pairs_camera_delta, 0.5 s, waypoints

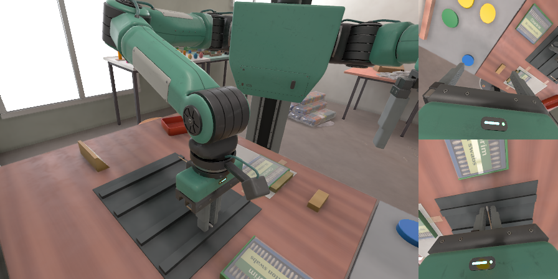R -3 147 408, -6 87 48, -69 31 -65, 13. L 302 11 300, -6 87 49, -94 -22 28, 110. Camera 351, 6 -87 -49

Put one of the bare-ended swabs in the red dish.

R: position x=+0 y=+0 z=+0 rotation rx=+0.1 ry=-0.7 rz=-0.2 grip=-6 | L: position x=-1 y=+0 z=+0 rotation rx=-0.1 ry=+0.0 rz=+0.0
